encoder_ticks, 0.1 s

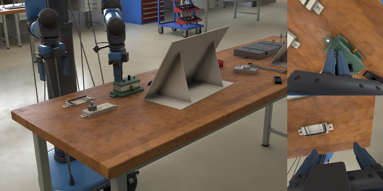R joints 21 -1 112 0 -111 -21, 400 -337 131, 0 0 -100, 0 -100 0, 94. L joints -36 26 64 0 -91 68, 495 -87 76, 0 0 -100, -53 85 0, 9. Torso joints 816. Base. Camera 1734 -1095 571, -69 64 -34, 69 73 -3
2284,2037,3319,2048,790,1810,94,1638,2349,2780,2050,1016,2819,9,816,0,0,2048

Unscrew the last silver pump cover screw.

2284,2037,3320,2048,790,1810,94,1637,2348,2784,2049,1015,3132,0,816,0,0,2048
